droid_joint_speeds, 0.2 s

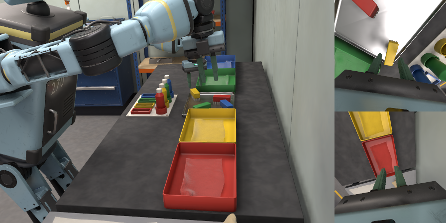R joints 118 17 -85 65 -90 97 -40, 605 -116 319, 13 -1 -99, 99 -4 13, 24. L joints 83 61 -71 69 80 -84 -64, 514 524 78, -1 1 -100, -95 -32 1, 44. Torso joints 475. Base. Camera 632 -1043 618, -16 91 -39, 99 13 -8

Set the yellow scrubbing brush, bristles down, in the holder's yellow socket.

[0.00, 0.00, 0.00, 0.00, 0.00, 0.00, 0.00, 0.78, -0.11, -0.06, -0.01, -0.09, -0.02, 0.13, -0.03, 0.60, 0.000, 0.000, 0.000, 0.00]
